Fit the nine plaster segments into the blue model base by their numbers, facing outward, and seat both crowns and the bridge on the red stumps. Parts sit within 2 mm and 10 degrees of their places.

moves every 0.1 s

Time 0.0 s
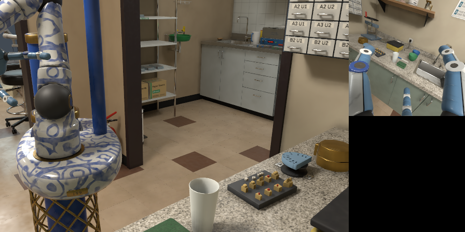C518 R408528436588507453452521415142t500418647i571541647m429541647e396489525

hold
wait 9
R502502499500499501500
R508510496502496506500
R519523491504491515500e494496490
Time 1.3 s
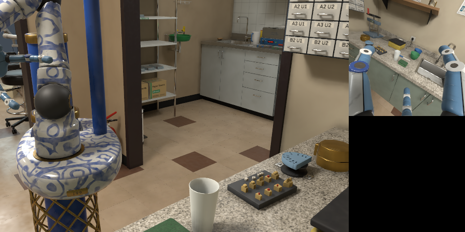C518 R411531435589514457455520413142t500418647i571541647m429541647e396488524

R530537487504485524500e490495485
R538549487502479533500e489493477
R542557488497473542500e492491471
R544557488488467546500e496491468
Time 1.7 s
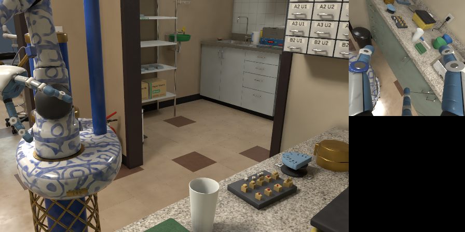C518 R427554430579560486483501402142t500418647i571541647m429541647e391485513

R547551486478461546500e500492467
R555541484469455543500e505493467
R568526485462451535500e510493470
R584512493458448524500e513495475
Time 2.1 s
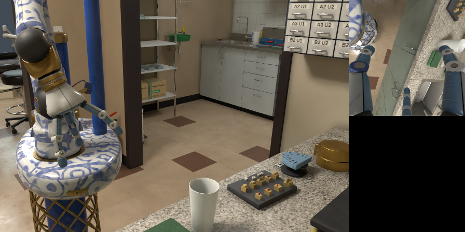C518 R453571423540591489557466426142t500418647i571541647m429541647e394481498

R594501508459448514500e515497482
R595494525464451505500e515498487
R586491537471457499500
R566491539480467496500
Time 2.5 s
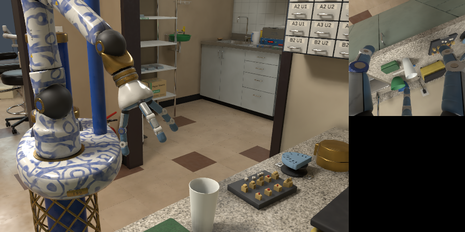C518 R491568434545585473588452499142t500418647i571541647m429541647e401480491

R543493531487478496500
R520496516494489497500
hold
R501499501
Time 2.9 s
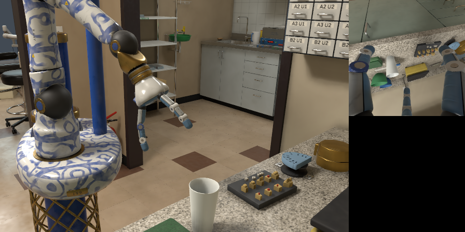C518 R499567440552581473586451516142t500418647i571541647m429541647e403480491

hold
hold
B502504500
B508513500
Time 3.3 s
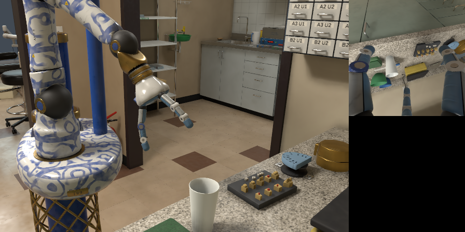C518 R501567440552581473585450516142t500418647i571541647m429541647e404480491

B515526500
B521537499
B525545499
B528549500
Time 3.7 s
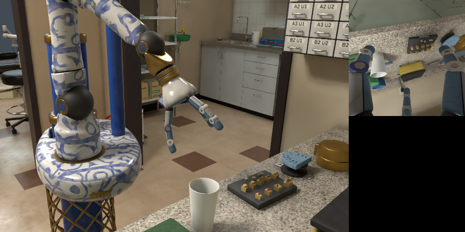C518 R520567437552581473585450515142t500418647i571541647m429541647e421480488

B528549500
B526546499
B523540499
B517530500
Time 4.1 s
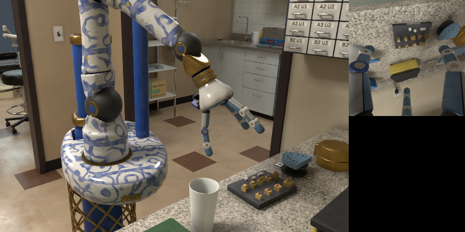C518 R542567434552581473586451515142t500418647i571541647m429541647e443480485

B510517500
hold
hold
hold
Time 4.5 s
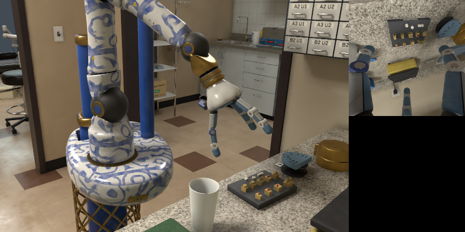C518 R544567433552581473585450515142t500418647i571541647m429541647e448480484

hold
hold
hold
R501500498501500502500t500502500i498499500m502499500
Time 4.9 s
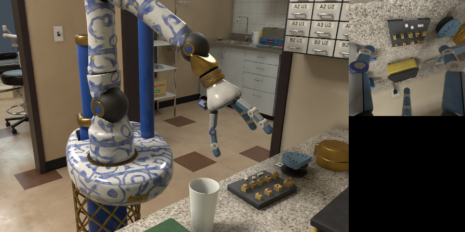C518 R545567433552581473586451515142t500418647i571541647m429541647e448480484

R503500496502500504500t500508500i493496500m507496500
R505500493503500507500t500512500i490494500m510494500
R506499490504500509500t500511500i490494500m510494500
R508499488505500511500t500508500i491495500m509495500
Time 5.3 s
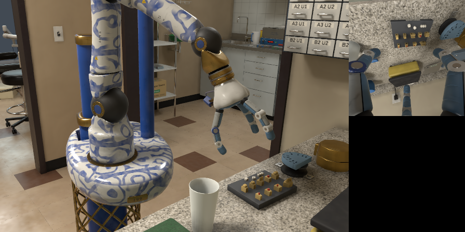C518 R546567430542588478591460513121t500431647i559534647m441534647e454480480

R509499487505501512500t500506500i491495500m509495500
R509500487505501512500t500505500i491495500m509495500
R509500487506500512500t500506500i491495500m509495500
R509504486506500513500t500507500i491495500m509495500
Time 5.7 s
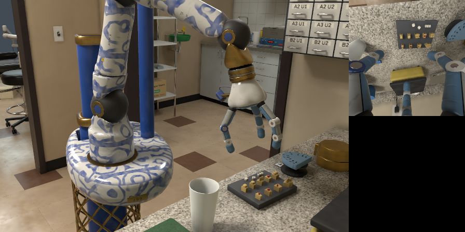C518 R550567424524596486597477509100t500439647i549528647m451528647e466482473

R509511487505500513500t500508500i490494500m510494500
R509523488504500511500t500508500i490494499m510494499
R507536490504501509500t500508499i490494494m510494494
R505555493503501507500t500508500i490494490m510494490
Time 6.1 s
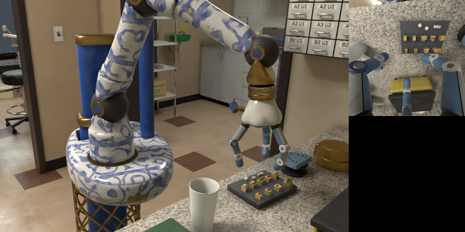C518 R553580419508599492599493507073t500449647i535520643m464520643e481487463

R503567495502500505500t500508500i489494488m511494488
R501547498t500511494i490494491m510494491
R500521500500500500500t500512490i491495495m509495495
R499505501t500512487i492495498m508495498
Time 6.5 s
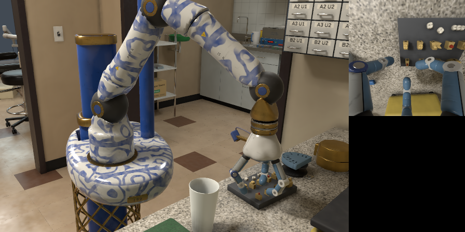C518 R554597419504600494600496507045t500463639i523514633m477514633e491493457

R500502500t500511492i490494500m510494500
Rt500508496i496497500m504497500
Rt500507499i495497500m505498500
Rt500507500m503499500
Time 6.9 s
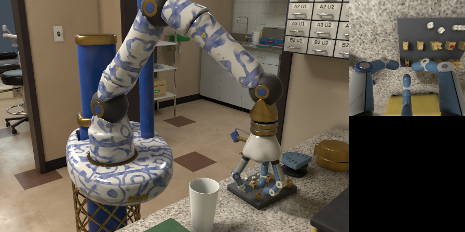C518 R554597418505600494600496507027t500474633i516509633m484510633e491494457

Rt500507500
hold
R500501500t500505499
R500504501t500501498i497499498m503498498
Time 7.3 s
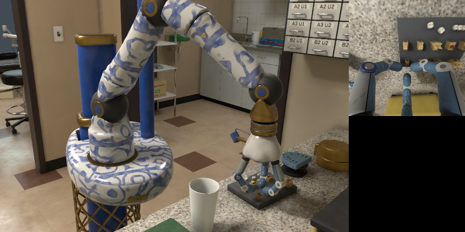C518 R554598418505600494600496507019t500481633i515508633m485509633e491494457

R500506501t500501500i500501500m500499500
R500507500t500501500i501500500m499500500
R500506500
R500505500
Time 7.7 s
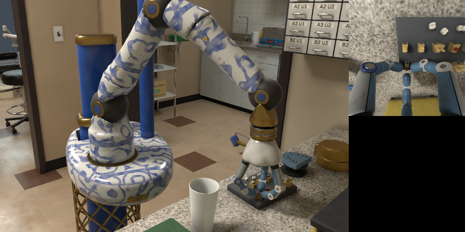C518 R554600419505600494600496508019t500482632i515508632m485508633e492494457

R500503500t500501500
hold
hold
Rt500505500i496498500m504498500
hold
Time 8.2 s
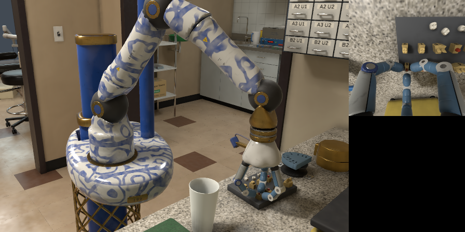C518 R554601419505600494600496508017t500484632i514508632m486508633e492495457

Rt500504500i496498500m505498500
Rt500504500i496498500m505497500
Rt500499500i500501500m504497500
Rm505497500
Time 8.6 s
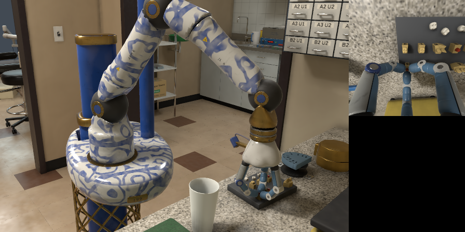C518 R554601419505600494600496508008t500488633i511507633m491505633e492495457

Rt500502499i497498498m502499498
Rt500503499i496497498m502499497
hold
hold
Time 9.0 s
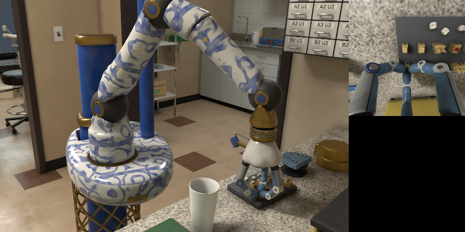C518 R554601419505600494600496508007t500488633i510507633m492505632e492495457

Rm501499499
hold
hold
R500499500
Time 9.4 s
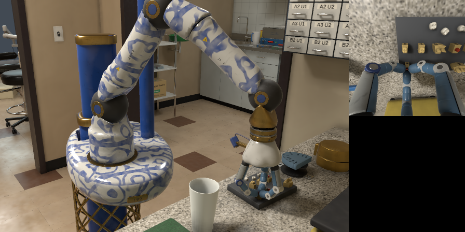C518 R554601419505600494600496508007t500488633i510507633m492505632e492495457

R500496500
R500493500
R500490500
R500488500t500503498m501500500
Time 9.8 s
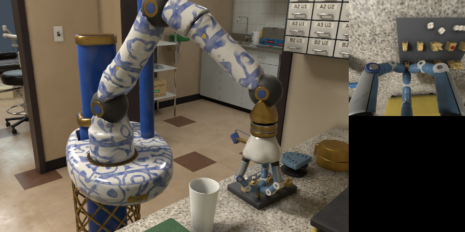C518 R554598419505600494600496508007t500488633i510507633m492504632e491494457

R501485501500499500500
R505480507500495500500
R511477514500490501500
R518478524500484501500
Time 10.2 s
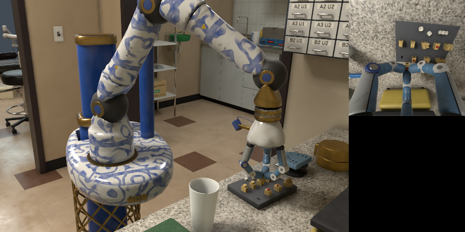C518 R557589423505600494598496518007t500488633i510507633m492505632e489492459

R525482533501479500500
R530487541501475500500
R533492545500472500500
R535495547500470500500
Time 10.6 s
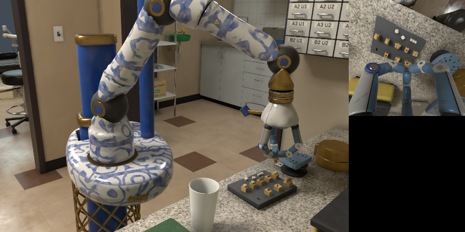C518 R571584441506600496584497555007t500488633i510507633m492505632e492493463

R535498547501470500500
R531500543501473499500
R527501537501476499500i497496497e518510508
R520502528500482499500e515509507
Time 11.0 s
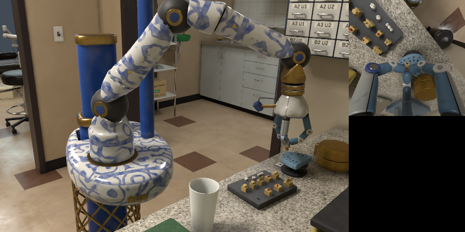C518 R583584459507600499556497583007t500488633i510507633m492505632e501498465

R513504519500488499500e510507504
R507506510501494499500
R502509503
R500508499
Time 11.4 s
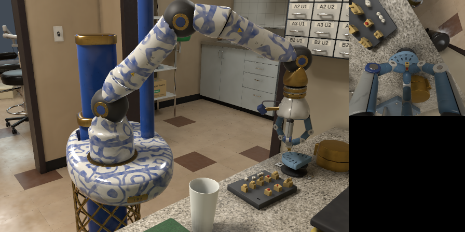C518 R586587463507600500550496587007t500488633i510507633m492505632e504500466

R499504499
hold
R500500500
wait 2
R501503499500499504500
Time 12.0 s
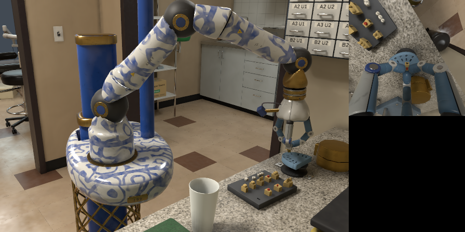C518 R586587463508600500550496587007t500488633i510507633m492505632e504500466

R502506499500498508500
R502507499501499506500
R500505499
R499504500
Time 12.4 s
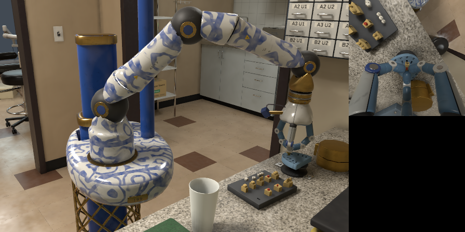C518 R587590462500600501549499587006t500488633i510507633m492505632e509505465

R500503500
R500503500
hold
R499501500
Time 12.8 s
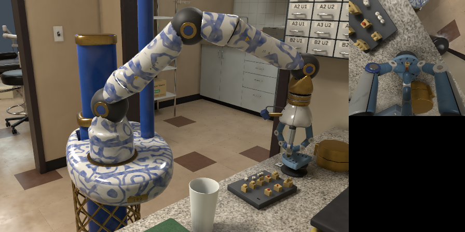C518 R587591463500600501549499587006t500488633i510507633m492505632e509505465

R500501500
R500501500
hold
hold
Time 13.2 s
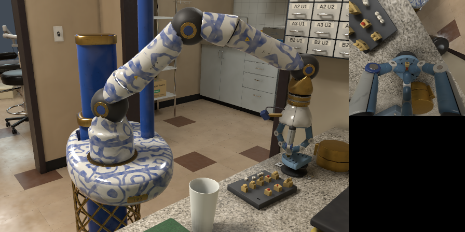C518 R586592463500600501549499587006t500488633i510507633m492505632e509505465

R500502500
R500504500
R500504500
R500502500t500502499i499497499
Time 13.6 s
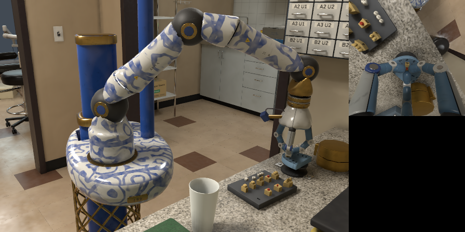C518 R587593463500600501549499587006t500488633i510507633m492505632e510505465

Rt500501500i499499500
Rt500499500i501500500m499500500
Rt500498500i501501500m498501500
Rt500497500i502501500
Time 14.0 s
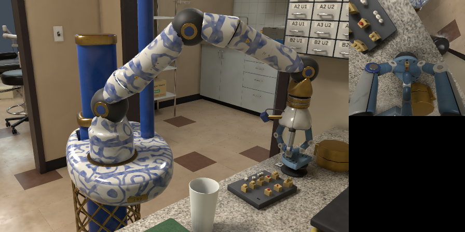C518 R587593463500600501549499587008t500487633i511507633m492505632e510505465

Ri502501500m496503501
hold
hold
Rm498501500
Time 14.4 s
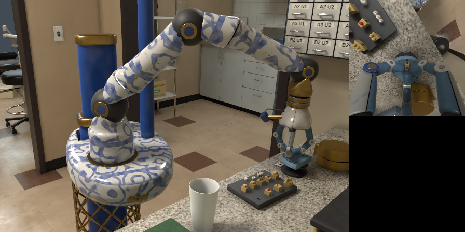C518 R587593463500600501549499587014t500485633i512508633m488507633e510505465

R500498500m499500500
R500495500
R500491500
R498489499t500498500i503501500m498501500
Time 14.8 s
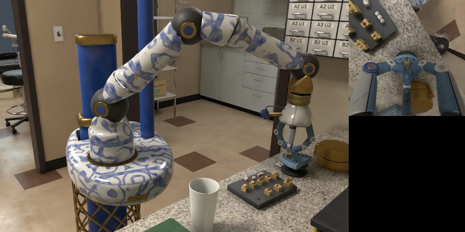C518 R587590463500600501549499587014t500485633i513508633m487507633e509505465

R493490494499505500500t500494500i506502500m494503500
R488493488499513500500m495503500
R480495481498521499500
R472497475498528499500i501501500
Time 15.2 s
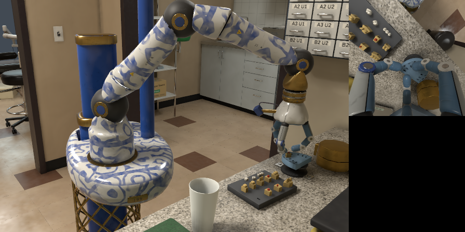C518 R580588456501600499568500573026t500479633i518510633m482510633e504500465

R465498469498534498500
R462500466498538498500
R464504468498536498500
R469510472498531498500
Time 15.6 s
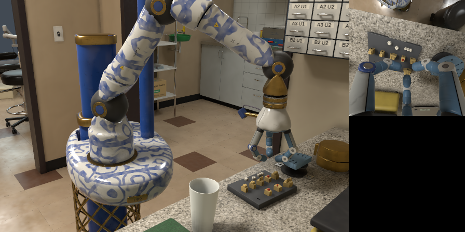C518 R564589442504600495596497528026t500479633i518510633m482511633e493492466

R477516479499524498500
R484519485499516499500
R491516493499508500500
R497509498
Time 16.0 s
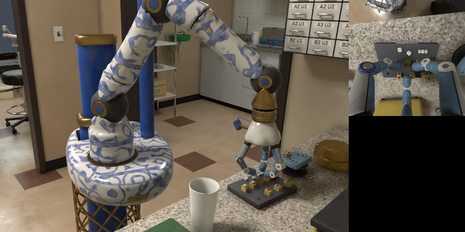C518 R559596437505600494600496508026t500479633i518510633m482511633e491491465

R500504500500500500500
R500502500
hold
hold
R500503500
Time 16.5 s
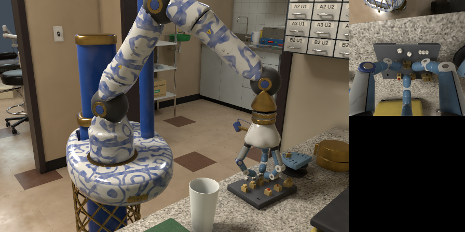C518 R559597437505600494600496508026t500479633i518510633m482511633e492492465

R500506500
R500507500
R500507500
R500506500
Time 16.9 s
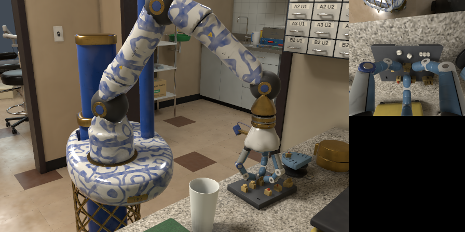C518 R559600437505600494600496508026t500479633i518510633m482511633e493493464

R500504500
R500502501500500499500
hold
hold
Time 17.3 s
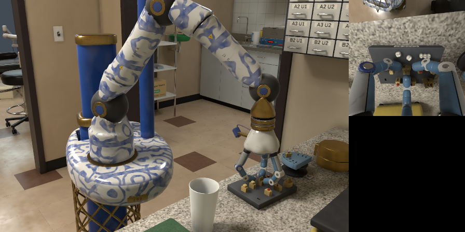C518 R559601437506600494600495508026t500479633i518510633m482511633e493493464

hold
Rt500506500i495497500m504497500
hold
Rt500505500i495497500m505497500
Rt500504500i495497500m505497500
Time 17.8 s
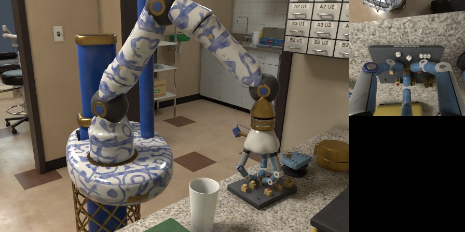C518 R559601437506600494600495508017t500484633i514508633m485508633e493493464

Rt500499499i497499499m500500499
Rt500501498i497498497m503498497
Rm504498497
hold
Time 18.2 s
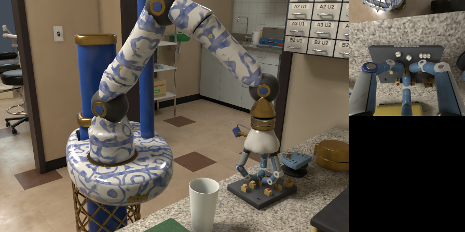C518 R559601437506600494600495508016t500484632i513507633m485508633e493493464

hold
R500498499
R500496500
R500493500
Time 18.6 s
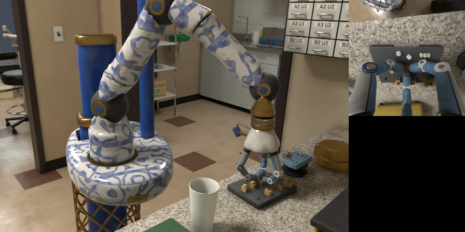C518 R559600437505600494600495508016t500484632i513507632m486508633e493493464

R500490500
R500487500
R501485501
R506481506500497500500
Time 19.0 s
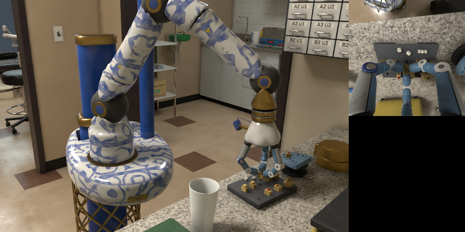C518 R559595437506600494600495508016t500484632i513507632m486508633e490491465

R512477513500493501500
R520478522500489501500
R526483529500485500500
R532488536500482500500
